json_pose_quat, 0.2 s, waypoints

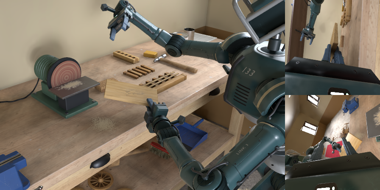R 548 -307 309, 8 97 -24, 67 -23 -71, 60. L 421 -118 81, 25 -96 9, 21 -4 -98, 12. Camera 511 986 711, -5 -88 -47, -100 4 3
{"right": {"position": [0.548, -0.307, 0.309], "rotation": [0.562, -0.745, -0.259, -0.250], "gripper": 0.060}, "left": {"position": [0.421, -0.118, 0.081], "rotation": [0.166, -0.021, 0.673, -0.720], "gripper": 0.012}}

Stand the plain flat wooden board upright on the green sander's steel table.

{"right": {"rotation": [0.561, -0.745, -0.259, -0.250]}, "left": {"position": [0.438, -0.113, 0.107], "rotation": [0.187, 0.054, 0.654, -0.731], "gripper": 0.000}}
